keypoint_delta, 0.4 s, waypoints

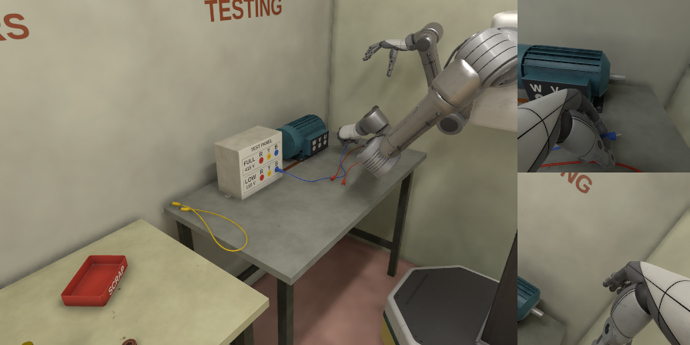R 494 293 1570, -35 88 32, -65 -47 60, 104, tips 9 -10 133, 25 112 135, 7 113 135, -11 113 131. L 378 608 1496, 22 79 57, 94 -2 -34, 0, tips 18 -38 122, 19 -61 124, 7 -48 68, -11 -46 60. Base. Camera 649, -2 45 90, 100 4 0

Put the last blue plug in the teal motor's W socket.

R500500500 L514469471472494519470497507t501489496i502511494m500500500r500500500
